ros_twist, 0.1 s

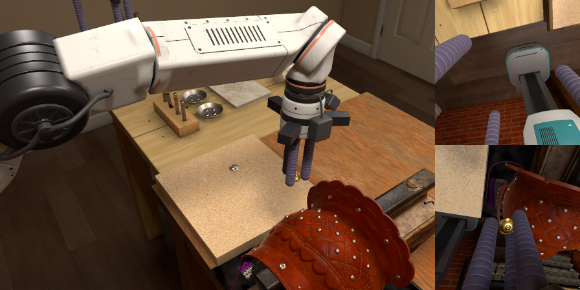R 692 -403 224, -11 -6 -99, 86 -50 -7, 24. L 569 127 359, 0 0 -100, 0 -100 0, 116. Camera 309 -824 740, 38 69 -62, 85 -52 -6

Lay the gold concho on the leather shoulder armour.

right_twist: {linear: {x: -0.047, y: -0.209, z: 0.075}, angular: {x: 0.16, y: 0.08, z: 0.01}}
right_gripper: {position: 0.020}
left_twist: {linear: {x: 0.000, y: 0.000, z: 0.000}, angular: {x: 0.00, y: 0.00, z: 0.00}}
left_gripper: {position: 0.116}
